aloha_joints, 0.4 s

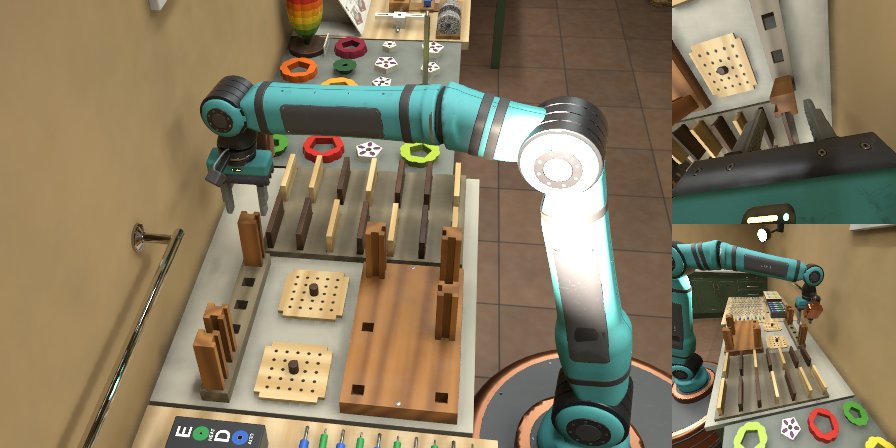R joints 35 9 89 0 83 80, 624 -392 969, 0 0 -100, 91 -42 0, 54. Camera 723 760 1928, -17 -73 -66, -96 27 -5
[0.609, 0.150, 1.548, 0.002, 1.441, 1.390, 0.49]

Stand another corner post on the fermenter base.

[0.609, 0.153, 1.596, 0.002, 1.391, 1.390, 0.49]
